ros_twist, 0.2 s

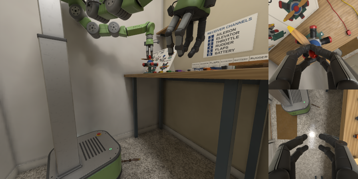R 192 -618 879, 5 25 -97, 98 -17 0, 30, tips 18 -23 146, 18 23 147, -18 23 147, -18 -23 147. L 575 -144 972, 0 0 -100, -79 -61 0, 0, tips 20 -3 141, 18 -10 148, -18 3 142, -18 12 148. Base. Camera -124 -771 811, 62 77 -15, 77 -63 -3

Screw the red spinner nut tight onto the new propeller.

right_twist: {linear: {x: -0.002, y: 0.001, z: 0.001}, angular: {x: 0.00, y: 0.00, z: 0.00}}
right_gripper: {position: 0.030}
right_thumb: {thumb_x: 0.000, thumb_y: 0.000, thumb_z: 0.000}
right_index: {index_x: 0.000, index_y: 0.000, index_z: 0.000}
right_middle: {middle_x: 0.000, middle_y: 0.000, middle_z: 0.000}
right_ring: {ring_x: 0.000, ring_y: 0.000, ring_z: 0.000}
left_twist: {linear: {x: 0.000, y: -0.006, z: -0.007}, angular: {x: 0.01, y: 0.01, z: -0.02}}
left_gripper: {position: 0.012}
left_thumb: {thumb_x: 0.000, thumb_y: 0.096, thumb_z: 0.018}
left_index: {index_x: 0.000, index_y: -0.119, index_z: 0.038}
left_middle: {middle_x: 0.000, middle_y: -0.111, middle_z: 0.030}
left_ring: {ring_x: 0.000, ring_y: 0.121, ring_z: 0.034}
cmd_vel: {linear: {x: 0.000, y: 0.000}, angular: {z: 0.00}}
